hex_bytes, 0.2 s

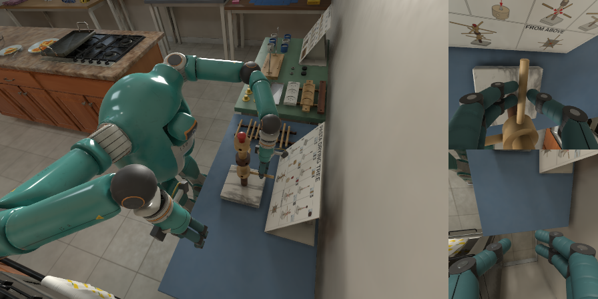R -138 523 163, 17 98 -5, 93 -18 -31, 34, tips 0 -26 146, 12 25 146, -12 25 147. L 85 755 480, -11 96 -25, -29 -27 -92, 12, tips 0 14 144, 12 -15 146, -12 -15 146. Base. Camera 902, -8 77 63, 100 10 0

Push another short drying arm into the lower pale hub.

800800800800800800BC78008008008008008008008008007FD7ED75E80C807820E74800815801800800800800800800800800800
